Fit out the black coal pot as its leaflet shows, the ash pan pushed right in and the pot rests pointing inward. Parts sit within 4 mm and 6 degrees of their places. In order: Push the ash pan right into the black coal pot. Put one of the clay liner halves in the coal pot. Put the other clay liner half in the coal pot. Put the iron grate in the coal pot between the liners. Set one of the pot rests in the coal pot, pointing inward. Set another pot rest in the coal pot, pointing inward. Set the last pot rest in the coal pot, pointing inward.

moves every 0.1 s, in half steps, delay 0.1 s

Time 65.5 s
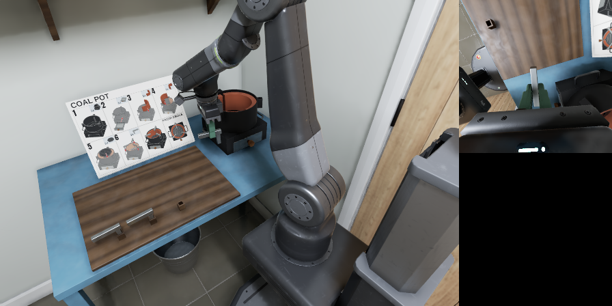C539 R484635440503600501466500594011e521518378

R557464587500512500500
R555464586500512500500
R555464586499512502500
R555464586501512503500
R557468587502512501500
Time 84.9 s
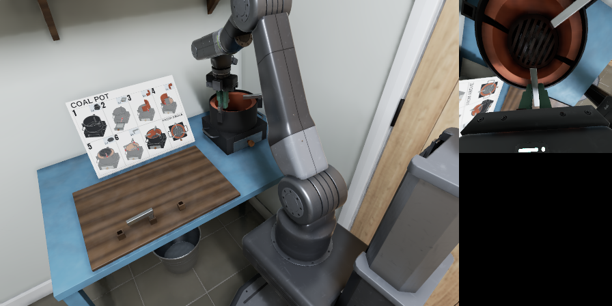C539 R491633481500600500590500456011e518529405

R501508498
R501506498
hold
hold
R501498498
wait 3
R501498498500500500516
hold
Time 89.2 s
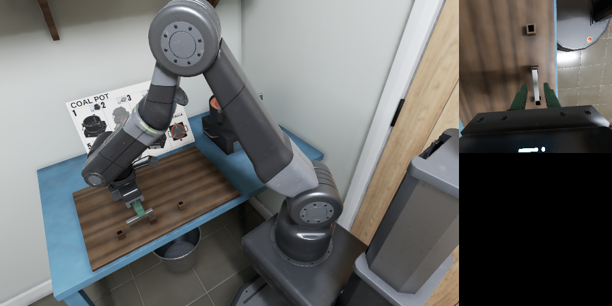C539 R430660375505600504555500416033e485531355

hold
hold
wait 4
R503498503
hold
hold
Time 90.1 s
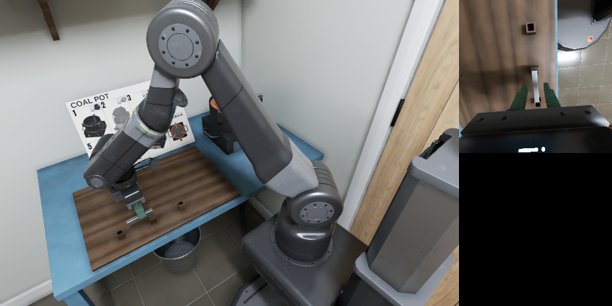C539 R430661375505600504555500416033e485532355

hold
R502516501
R502534501
R502536501
R502524501
R503512499
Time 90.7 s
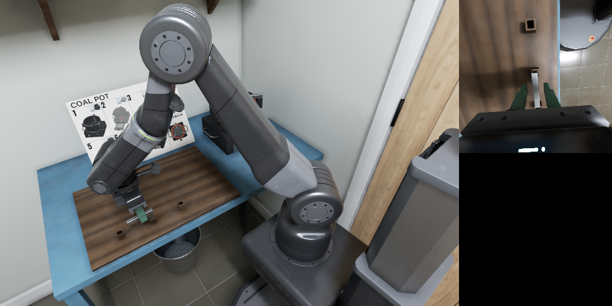C539 R430666375505600504555500416033e481534356

hold
hold
R502498501500500500466
hold
hold
R502498501
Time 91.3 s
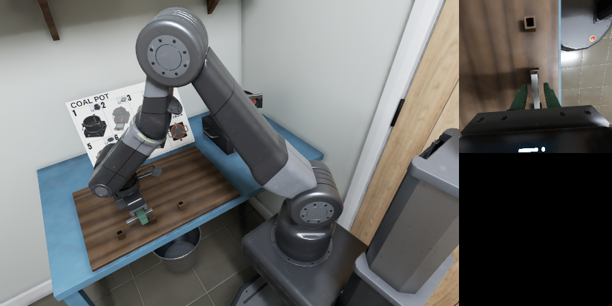C539 R430668375505600504555500416024e480535356

hold
hold
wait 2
R502478501
R503454503
R510434520499494502500
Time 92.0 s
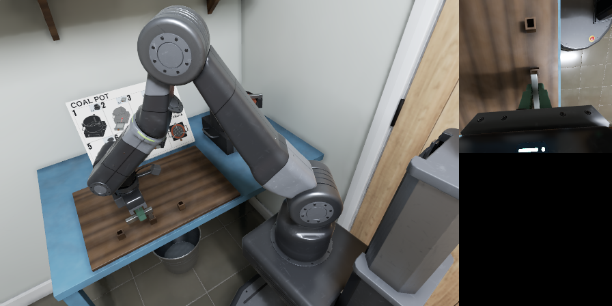C539 R430663376505600504555500416011e483533356

R518430541500488500500
R530440570500478500500
R538458592500472500500
R542466601500468500500
R542468601499468502500
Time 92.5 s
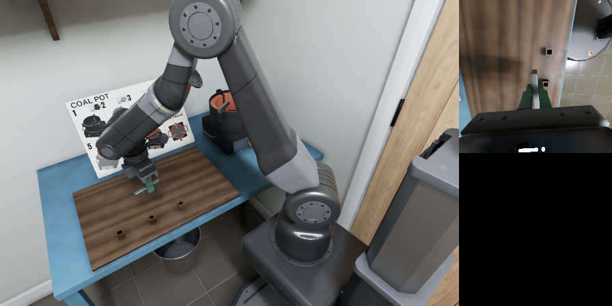C539 R438650395504600504571500430011e495526364

R542466601499468502500
R544466602500468500500
R544466602500468500500
R544468602500468500500
R543468604500468500500
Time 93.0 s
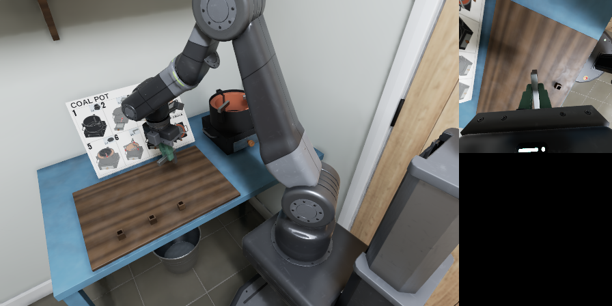C539 R449641422501600503589500454011e504523375

R542468601500468500500
R542466601500468500500
R542466601500468500500
R542468601500468500500
R542468599500468500500
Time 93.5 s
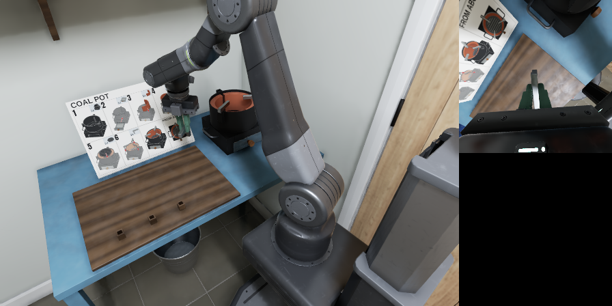C539 R460633450500600503598500482011e508524387

R542466599500468500500
R542466599500468500500
R542466601500468500500
R542468601500468500500
R544472602500468500500
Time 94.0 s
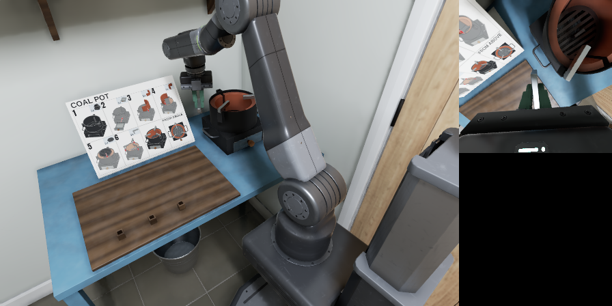C539 R472624477499600502599501512011e511529400

R544476602500468500500
R544482602500468500500
R544488602501468498500
R542492601501468498500
R541494597500470500500
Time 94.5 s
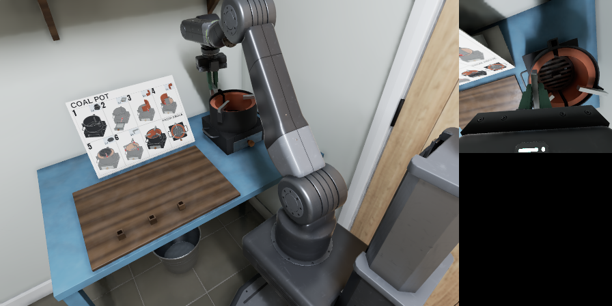C539 R482620502499600501592500539011e512538415

R537498583500474500500
R528504563500478500500
R514512536
R505518512501496498500
hold
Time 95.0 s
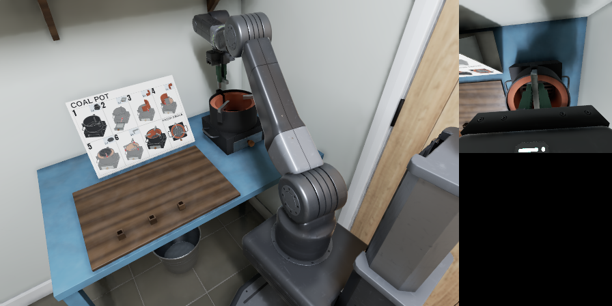C539 R489623520500600500583500555011e512552431

R499502496502500501500
hold
hold
R501496498
hold
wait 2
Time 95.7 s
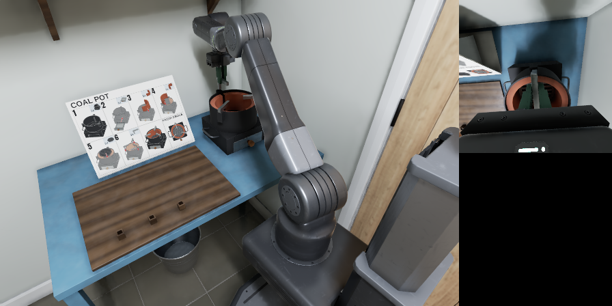C539 R489623520500600500583500555011e512552430

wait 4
R499498496
hold
hold
hold
R499480497505500504500
R498466499512500508500
R497464501521500513500
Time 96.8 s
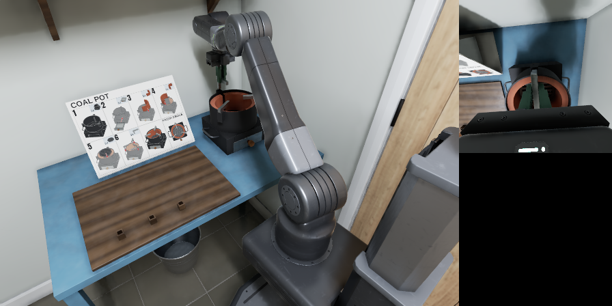C539 R489621520498600503583500555011e513551430

R497474503524500518500
R497482503528500519500
R497490503529500520500
R496496501529500520500
R496502501526500519500
